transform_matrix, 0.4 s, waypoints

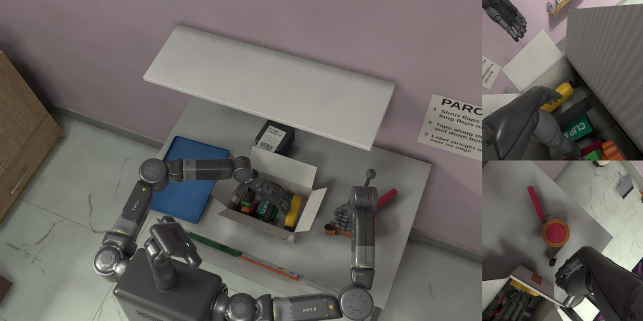R 496 -388 199, 4 74 -67, -3 -67 -74, 0, tips 15 41 124, 21 51 126, 4 50 125, -12 51 122, -28 53 110. L 506 -137 55, 0 1 -100, 5 100 1, 96, tips 15 13 123, 21 -105 124, 4 -106 126, -13 -106 122, -28 -104 102. Base. Camera -232 -532 1856, 42 28 -86, 37 -92 -11
right matrix: 0.999 -0.028 0.038 0.496 -0.046 -0.671 0.740 -0.388 0.005 -0.741 -0.672 0.199; gripper: 0.000; thumb: 0.015 0.041 0.124; index: 0.021 0.051 0.126; middle: 0.004 0.050 0.125; ring: -0.012 0.051 0.122; little: -0.028 0.053 0.110
left matrix: -0.999 0.053 0.000 0.506 0.053 0.999 0.006 -0.137 0.001 0.006 -1.000 0.055; gripper: 0.096; thumb: 0.015 0.013 0.123; index: 0.021 -0.105 0.124; middle: 0.004 -0.106 0.126; ring: -0.013 -0.106 0.122; little: -0.028 -0.104 0.102
base: 0.000 0.000 0.000

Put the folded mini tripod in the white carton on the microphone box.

right matrix: 0.999 -0.023 0.047 0.496 -0.050 -0.662 0.748 -0.388 0.014 -0.749 -0.663 0.199; thumb: 0.016 0.044 0.123; index: 0.021 0.047 0.125; middle: 0.004 0.049 0.125; little: -0.027 0.053 0.109
left matrix: -0.999 0.053 -0.001 0.506 0.053 0.999 0.007 -0.137 0.001 0.007 -1.000 0.061; gripper: 0.095; index: 0.021 -0.105 0.125; middle: 0.004 -0.107 0.126; ring: -0.013 -0.107 0.122
base: 0.000 0.001 0.000
